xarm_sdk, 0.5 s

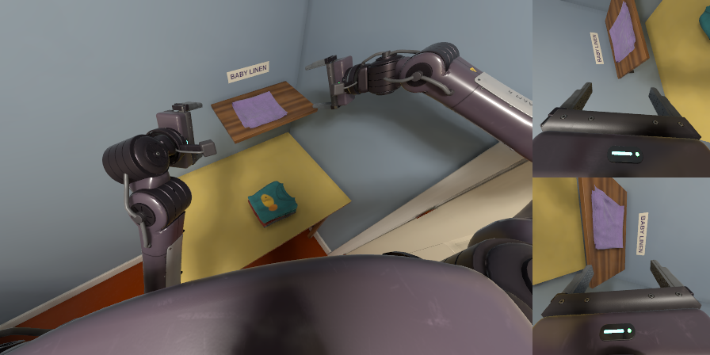R 640 -263 528, 74 45 -50, 43 26 87, 105. L 509 92 527, 84 -28 -47, -44 15 -88, 104. Base. Camera 126 -15 840, 54 -10 -83, -18 -98 0
right.set_servo_cartesian([640.0, -263.0, 528.3, 120.1, -0.1, 121.1])
right.set_gripper_position(809)
left.set_servo_cartesian([509.2, 91.5, 526.6, -117.9, 0.2, -108.5])
left.set_gripper_position(807)
base.move(0.0, 0.0, 0.0)

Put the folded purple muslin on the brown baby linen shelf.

right.set_servo_cartesian([626.9, -264.2, 536.6, 120.3, 0.1, 121.0])
right.set_gripper_position(847)
left.set_servo_cartesian([493.2, 100.2, 535.5, -117.9, 0.2, -110.7])
left.set_gripper_position(850)
base.move(0.0, -0.1, 0.0)
